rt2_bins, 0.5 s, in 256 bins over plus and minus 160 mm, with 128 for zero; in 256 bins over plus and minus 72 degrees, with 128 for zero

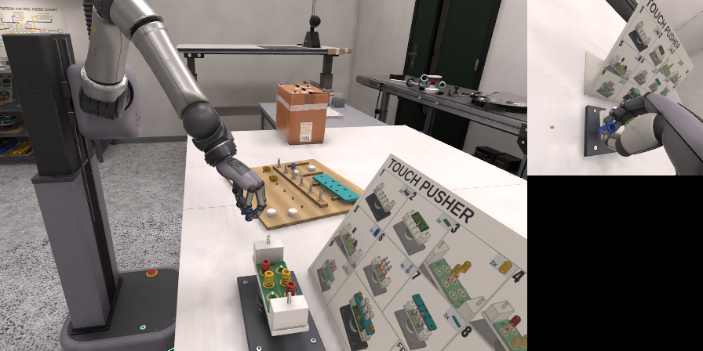R 391 -501 881, 0 0 -100, 77 -64 0, 9, tips 13 31 103, 20 52 105, 5 52 105, -8 36 46. Base. Camera 303 -1099 1220, 18 90 -39, 98 -19 2

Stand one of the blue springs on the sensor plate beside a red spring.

0 136 36 130 128 128 124 255 128 128 128 128 128 128 128 128 128 128 128 128 128 128 128
